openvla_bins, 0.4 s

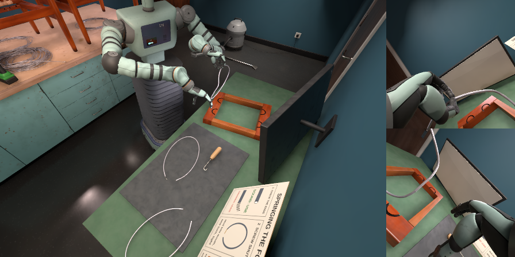R 50 -129 972, 18 70 69, 90 16 -40, 81, tips 13 -11 103, 17 89 104, 3 90 106. L 158 -328 1000, 40 86 31, -76 13 63, 0, tips 14 -32 92, 16 -43 93, 5 -38 52. Base. Camera 834, 1 -65 -76

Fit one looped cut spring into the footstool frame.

130 125 130 127 128 128 255 128 128 128 128 128 128 128 128 128 130 125 130 127 128 128 0 128 128 128 128 128 128 128 128 128 109 158 124
